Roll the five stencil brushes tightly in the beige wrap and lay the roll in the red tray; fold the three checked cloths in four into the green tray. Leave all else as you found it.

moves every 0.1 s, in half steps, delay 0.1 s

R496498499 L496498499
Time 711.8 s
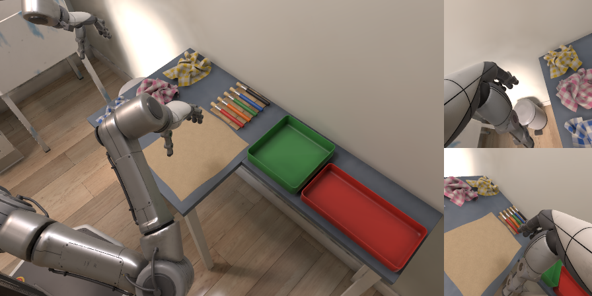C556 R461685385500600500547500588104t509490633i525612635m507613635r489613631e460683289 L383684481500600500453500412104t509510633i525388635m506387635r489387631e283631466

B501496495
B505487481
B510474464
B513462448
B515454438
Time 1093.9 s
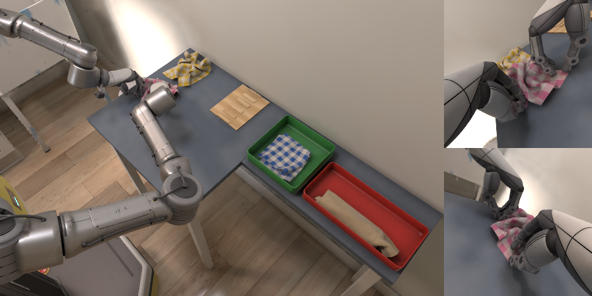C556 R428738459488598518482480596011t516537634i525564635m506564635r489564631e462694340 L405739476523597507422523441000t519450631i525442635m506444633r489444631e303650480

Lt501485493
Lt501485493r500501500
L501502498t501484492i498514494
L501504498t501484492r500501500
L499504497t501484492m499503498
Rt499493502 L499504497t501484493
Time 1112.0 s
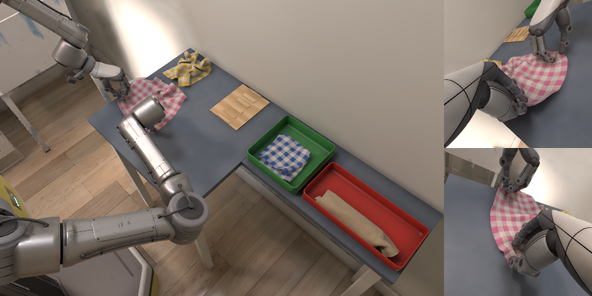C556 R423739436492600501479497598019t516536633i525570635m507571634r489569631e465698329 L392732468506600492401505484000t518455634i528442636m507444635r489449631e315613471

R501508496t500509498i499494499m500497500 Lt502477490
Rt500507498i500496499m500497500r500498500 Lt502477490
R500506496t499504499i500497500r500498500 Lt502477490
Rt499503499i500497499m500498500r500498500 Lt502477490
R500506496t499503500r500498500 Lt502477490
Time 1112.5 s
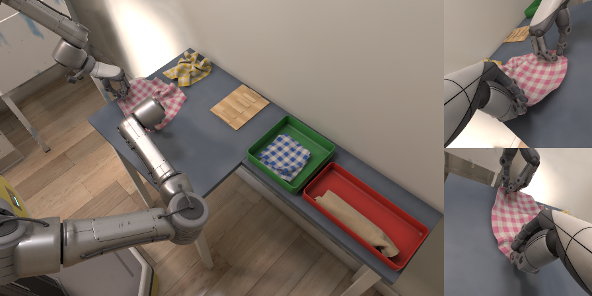C556 R423740436492600502479497598003t518545631i524562633m507566633r489565631e465698329 L392732468506600492401505484000t518455634i528442636m507444635r489449631e315613471

R500508496t499503500i500498500 Lt502477490
Rt499502500i500498500m500499501r500498500 Lt502477490
Rt499502499 Lt502477490
Rt499503499i500497499m500498501r500498500 Lt502477490
Rt499503499 Lt502477490
Rt499503499 Lt502477490
Rt499503499r500499500 Lt502477490
Rt499503499m500500501 Lt502477490
R501508496t499503499 Lt502477490
Rt499503499 Lt502477490
Rt499503499i500497500 Lt502477490
Rt499503499 Lt502477490
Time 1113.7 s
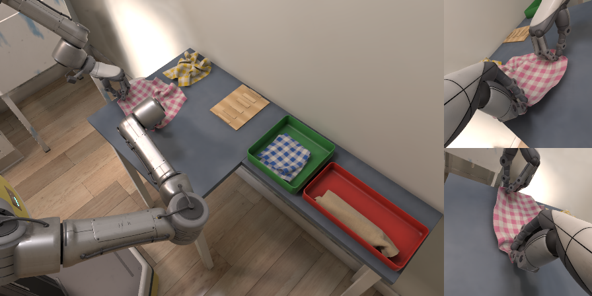C556 R423740436492600502479497598000t518547631i524560634m507562633r489560631e465698329 L392732468506600492401505484000t518455634i528442636m507444635r489449631e315613471

Rt499503499 Lt502477490
Rt499504499i499497499m500500501r500499500 Lt502477490
Rt499504499 Lt502477490
Rt499504499m500499501 Lt502477490
Rt499505499i500496499 Lt502477490
Rt500505499 Lt502477490
Rt500505498r500499500 Lt502477490
Rt500505498i499495499m500499501 Lt502477490
Rt500505498 Lt502477490
Rt500505498 Lt502477490
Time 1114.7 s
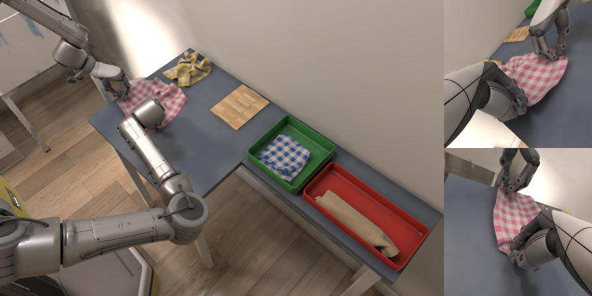C556 R423740437492600502479497598000t518547632i524559634m507561633r489559631e465698329 L392732468506600492401505484000t518455634i528442636m507444635r489449631e315613471

Rt500506498m500499500r500499501 Lt502477490
Rt500506498 Lt502477490
Rt500505499 Lt502477490
Rt500505498 Lt502477490
R500508494t500509497i499494498m500498500 Lt502477490
R500506494t501515493i499490496m499496499r500499500 L501498498t502477490
R502502494t501516493 L501496496500498500500t502477490
R501498496497502501500t501516493i498489496 L500492494500496500500t502477490
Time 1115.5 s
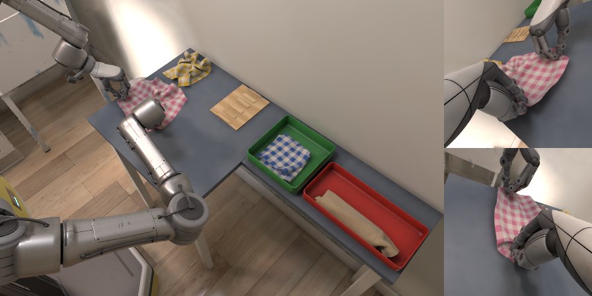C556 R423740436492600502479497598000t519550631i525559634m506558633r489557632e465698329 L392732468506600492401505484000t518455634i528442636m507444635r489449631e315613471

R500490496499504502500t501515493m500498499 L500490494503496499500t502477490
R500484496t501514493i497488495r500499500 L502486490503496499500t502477490
R502480494500504500500t501514494m500498500 L503482486t502477490
R503476491500504500500t501514494 L510476480500498500500t502477490
R507472486500506500500t501514494i498486495 L511474476t502477490
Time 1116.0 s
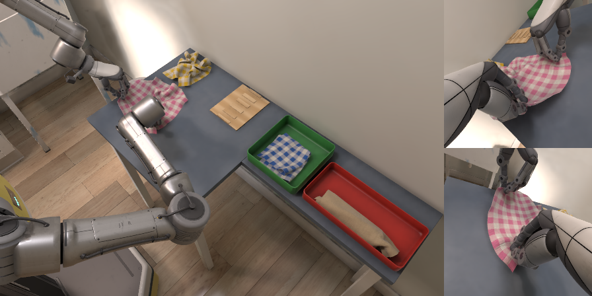C556 R423736435491600501483497598000t519552631i524560635m506556633r489556632e466696328 L393728465507600494402505481000t518455634i528442636m507444635r489449631e312612471

R514468475502508501500t501515493i498486494m500497499r500499500 L512472473t502477490
R512470474502508501500t499494503i500497500m501501502r500496500 L508478479t502477490
Rt499495503i500495500m501499502r500495500 L505488487t502477490
R501496496 Lt502477490
Rt500505499i499494498m500499500r500502500 Lt502477490
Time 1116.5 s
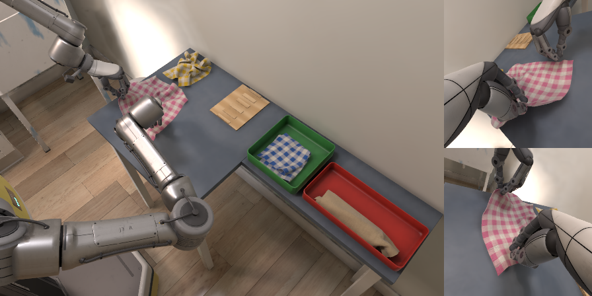C556 R425731432491600503487496599000t518547634i525558636m507555635r489552632e468695325 L395724461506600494402505481000t518455634i528442636m507444635r489449631e313609469

Rt500504499 L498500499t502477490
Rt500503499 Lt502477490
Rm500499500 Lt502477490
R499498497500502500500i499496499r500501500 Lt502477490
R499498497500506500500t500499500i499498499m500501500r500502500 Lt502477490
R501500498501510498500t499496500i500500499m500503500r500504500 Lt502477490
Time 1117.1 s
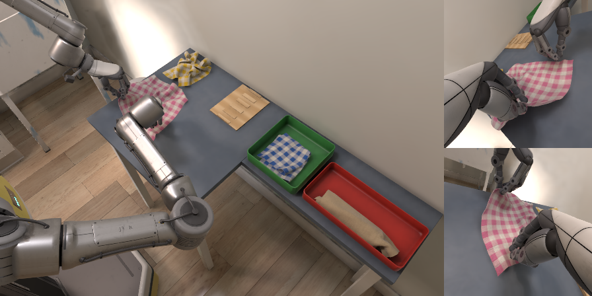C556 R425731432491600502489497599000t518547634i525558636m507555635r489555632e468695325 L395724462506600493402505481000t518455634i528442636m507444635r489449631e313609469

R501500498501516498500t499491500i500506500m500507500r500508500 Lt502477490
R499500497499522497500t499496501i500501500m500503501r500503500 Lt502477490
R498500499499524497500t499495500i500504500m500504500r500504500 Lt502477490
R498500499499524497500t499497500r500502500 Lt502477490
R501500498499526497500t499494500i500506500m500506500r500506500 Lt502477490
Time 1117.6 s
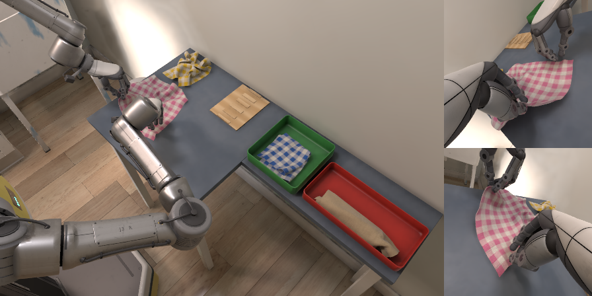C556 R426731432493600503505497600005t517540634i525561635m507561635r489562632e466699326 L395724462506600493402505481000t518455634i528442636m507444635r489449631e313609469

R499500497499526497500t500498500i500501500m500502500r500502500 Lt502477490
R499502497499524497500t499496500i500503500m500504500r500504500 Lt502477490
R501502498499524497500t500498500 Lt502477490
R500500500500524496500t499495500i500506500m500505500r500505500 Lt502477490
R498500499500524496500t500498500i500502500m500502500r500502500 Lt502477490
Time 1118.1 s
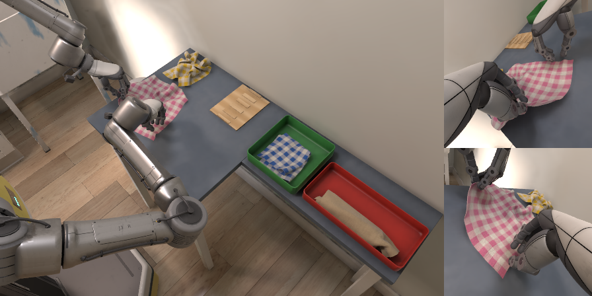C556 R426732432496600503527498596016t516535634i525566635m507567635r489567632e462703330 L395724462506600493402505481000t518455634i528442636m507444635r489449631e313609469

R499500497499524497500t499496500i500505500m500504500r500504500 Lt502477490
R499500497499524497500t500498500i500502500m500502500r500502500 Lt502477490
R501500498499524497500t499495500i500505500m500505500r500505500 Lt502477490
R500500500499522497500t500498500i500502500m500502500r500502500 Lt502477490
R501502498501520498500t499495500i500504500m500504500r500504500 Lt502477490
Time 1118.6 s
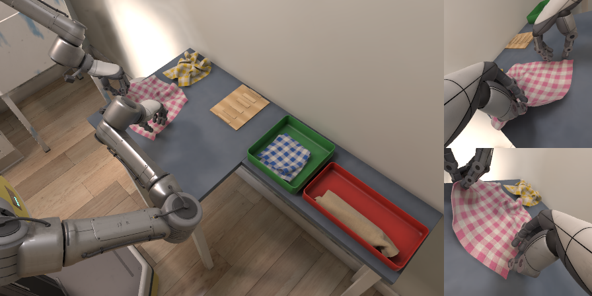C556 R426732432499600503547498588027t515530634i525572635m507572635r489573632e458706334 L395724462506600493402505481000t518455634i528442636m507444635r489449631e313609469

R499506497501516498500t499493500i500506500m500506500r500506500 Lt502477490
R499514497499510497500t499492500i500507500m500507500r500507500 Lt502477490
R501518498t499495500 Lt502477490
R501518498 Lt502477490
R499516497m500501500e500504496 L501498496t502477490
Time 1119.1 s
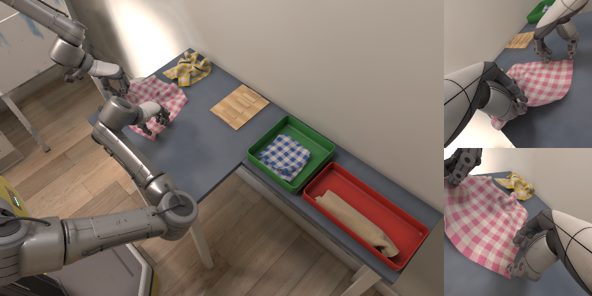C556 R426736432500600503556498583042t514522634i525580635m507580635r489580632e456709335 L395724462507600493402505481000t518455634i528442636m507444635r489449631e313609469

R499514497e501502496 Lt502477490
R501508498 Lt502477490
L499498497t502477490
Lt502477490
Lt502477490
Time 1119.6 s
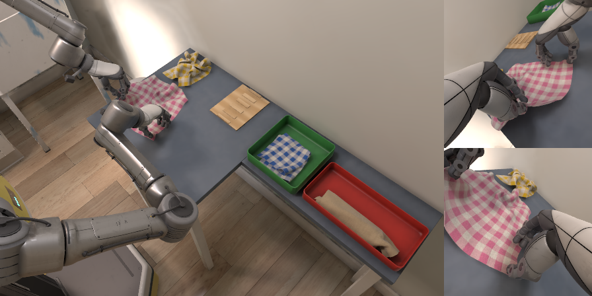C556 R426738432500600503556498583043t514521634i525580635m507580635r489581632e456709335 L395724462507600493402505481000t518455634i528442636m507444635r489449631e313608469

Lt502477490
R499500497 Lt502477490
R499504497 Lt502477490
R499506497 Lt502477490
R499506497 Lt502477490
R499508497 Lt502477490
Lt502477490
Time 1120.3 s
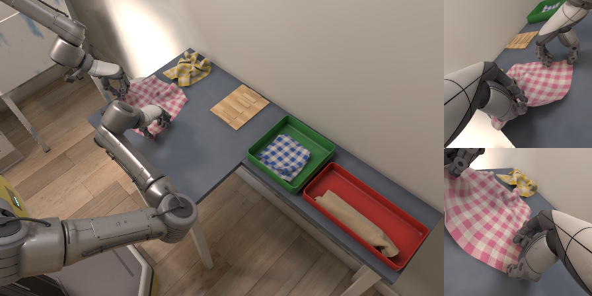C556 R426739432500600503556498583043t514521634i525580635m507580635r489581632e456709334 L395724462507600493402505481000t518455634i528442636m507444635r489449631e313608469

R501506498 Lt502477490
Lt502477490
Lt502477490
Lt502477490
Lt502477490
R499504497 Lt502477490
Lt502477490
Lt502477490
Lt502477490
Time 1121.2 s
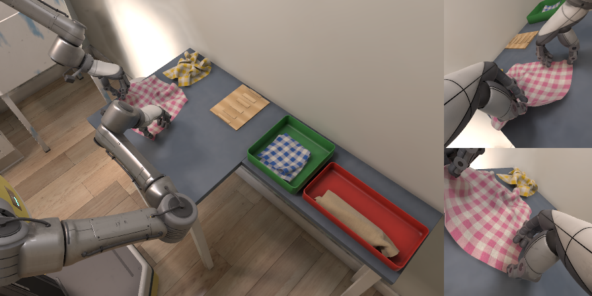C556 R426739432500600502556498583043t514521634i525580635m507580635r489581632e456709335 L395724462507600493402505481000t518455634i528442636m507444635r489449631e313608469

Lt502477490
Lt502477490
Lt502477490
Lt502477490
Lt502477490
R501506498 Lt502477490
Rr500498500 Lt502477490
Rt500506500i500497500m500499500r500495500 Lt502477490
Rt501510498i499495499m500497499 Lt502477490
R499504497t501513498i499493499m500496499r500496500 Lt502477490
Rt501513498i499493499m500496500r500497500 Lt502477490
R499504497t500508499m500497500 Lt502477490
Rt499502500i500498500m500498500r500497500 Lt502477490
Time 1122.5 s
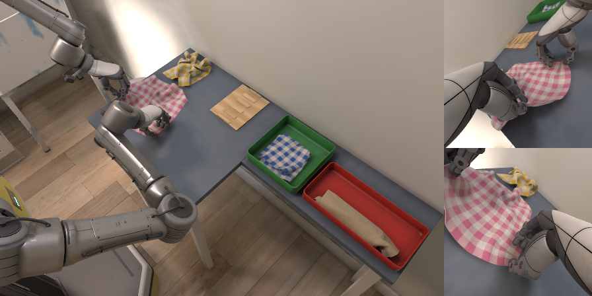C556 R426739432500600502556498583024t516534632i524572634m507576634r489574632e456710334 L395724462506600493402505481000t518455634i528442636m507444635r489449631e313608469

R500504496t499498500m500498500r500496500 Lt502477490
R501506498t499496501 Lt502477490
Rt499495502i501501501m500499501 Lt502477490
Rt499495502i501502501m500500501 Lt502477490
R500508496t499495502r500499500 Lt502477490
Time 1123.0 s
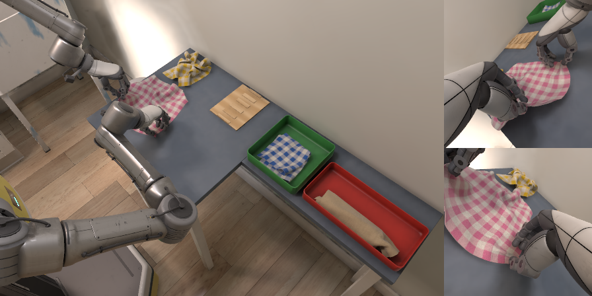C556 R426739432500600503556497583022t516535633i525572635m507574635r489570632e456710334 L395724462507600493402505481000t518455634i528442636m507444635r489449631e313608469

R500508496 Lt502477490
Rt499493501i500502500r500502500 Lt502477490
Rt498491502i500503501m500502501r500505500 Lt502477490
R499506497i500504501r500507500 Lt502477490
Rt498491502m500503501 Lt502477490
Rt498490501i500503500 Lt502477490
Rt498490501 Lt502477490
